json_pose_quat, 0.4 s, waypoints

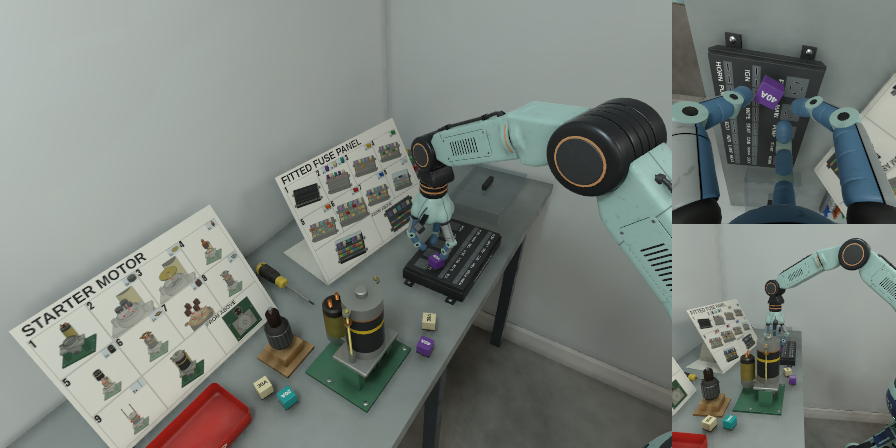R 517 -253 106, 0 0 -100, 91 -42 0, 36, tips 0 -44 147, 15 9 147, -15 9 146. Base. Camera 224 477 774, 49 -63 -60, -83 -55 -10
{"arm": {"position": [0.517, -0.253, 0.106], "rotation": [0.000, -0.843, -0.538, 0.002], "gripper": 0.036, "thumb": [0.000, -0.044, 0.147], "index": [0.015, 0.009, 0.147], "middle": [-0.015, 0.009, 0.146]}, "base": [0.000, 0.000, 0.000]}

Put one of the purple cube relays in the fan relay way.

{"arm": {"position": [0.513, -0.254, 0.075], "rotation": [0.000, -0.848, -0.531, 0.002], "index": [0.015, 0.009, 0.146]}}
